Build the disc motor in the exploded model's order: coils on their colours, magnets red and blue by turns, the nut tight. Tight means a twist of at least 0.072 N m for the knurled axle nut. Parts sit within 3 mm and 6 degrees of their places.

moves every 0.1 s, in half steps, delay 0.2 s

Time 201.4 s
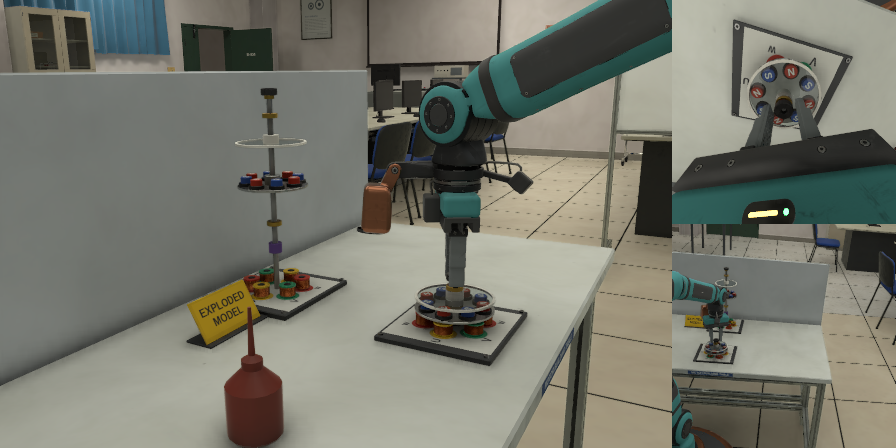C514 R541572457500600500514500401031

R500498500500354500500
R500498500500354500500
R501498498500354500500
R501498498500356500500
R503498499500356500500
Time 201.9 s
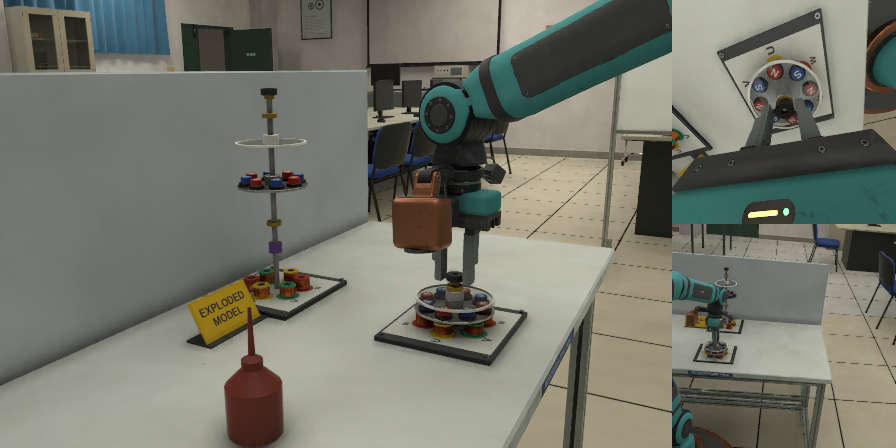C514 R541571457500600500591500458031

R503498499500356500500
R501498498500362500500
R501498498500400500500
R500498500501442498500
hold
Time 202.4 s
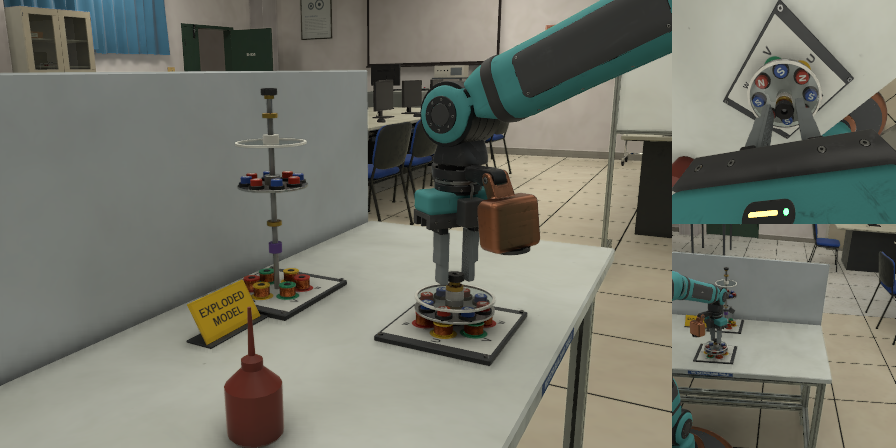C514 R541571457499600500588501548031

hold
hold
hold
R501498498500500500486
hold
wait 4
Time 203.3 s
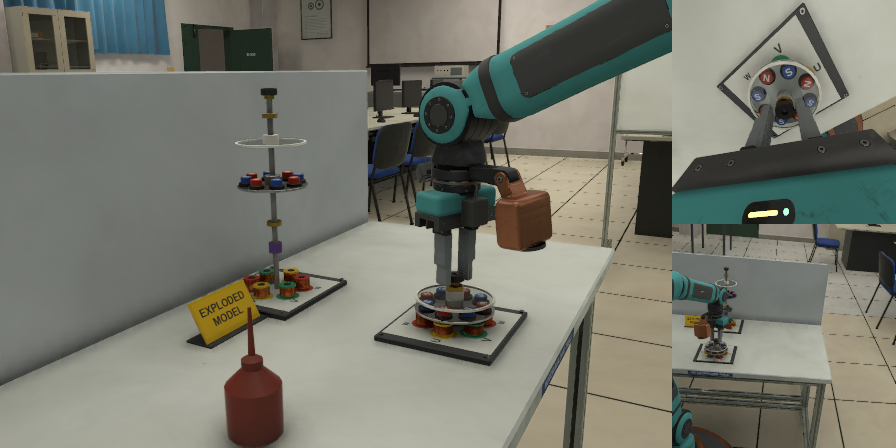C514 R541572458500600500582500557031

R501498498
hold
R501498498500508500500
R501498498500544500500
R501498498500588500490
R501498498500620500500
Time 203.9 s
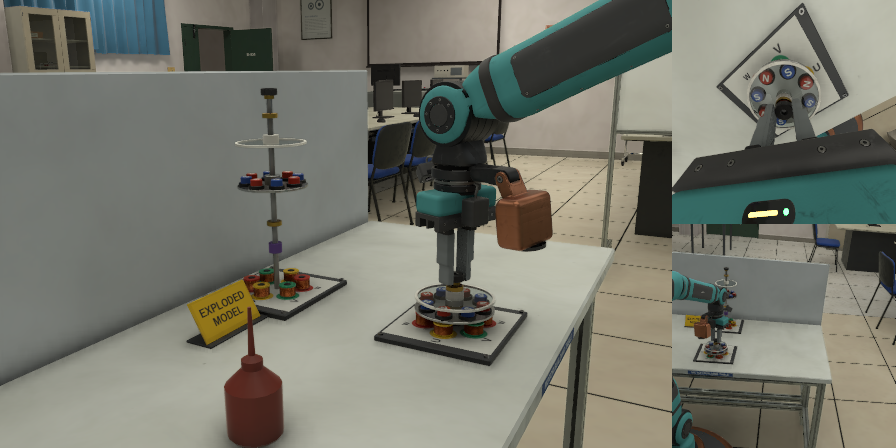C514 R541572458500600500583500555023

R499498497499636502500
R499498497499642502500
R499498497499644502500
R499498497500644500500
R499498497500644500500
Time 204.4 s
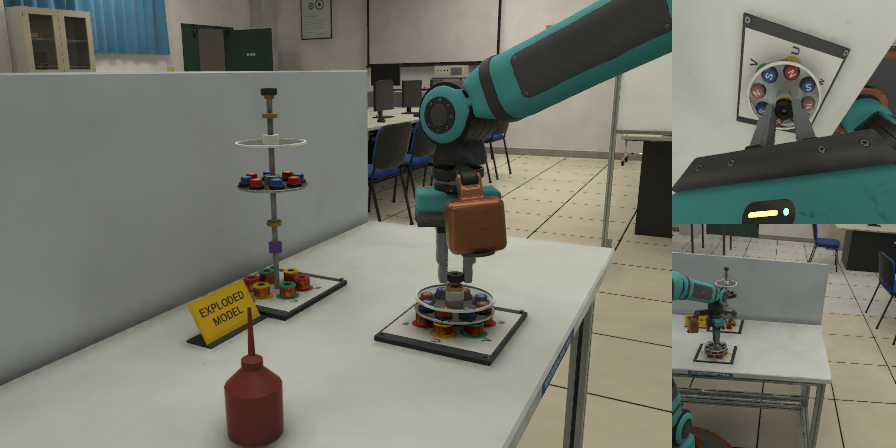C514 R541572458500600500597500476023

R499498497502644501500
R499498497502646501500
R498498499502646501500
R498498499502646501500
R498498499502644501500
